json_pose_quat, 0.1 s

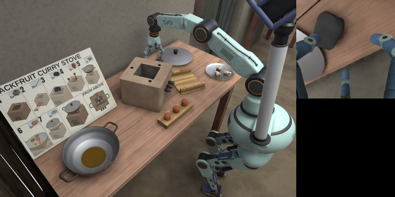R 647 -134 86, 5 2 -100, 97 23 5, 99, tips 0 -57 146, 50 29 147, -50 29 146. Base. Camera 14 1025 899, 37 -64 -68, -87 -50 0
{"arm": {"position": [0.647, -0.134, 0.086], "rotation": [0.014, 0.621, 0.783, 0.022], "gripper": 0.099, "thumb": [0.000, -0.057, 0.146], "index": [0.050, 0.029, 0.147], "middle": [-0.050, 0.029, 0.146]}, "base": [0.000, 0.000, 0.000]}

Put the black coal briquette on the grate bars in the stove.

{"arm": {"position": [0.645, -0.135, 0.071], "rotation": [-0.007, 0.618, 0.786, -0.007], "index": [0.049, 0.028, 0.147]}}
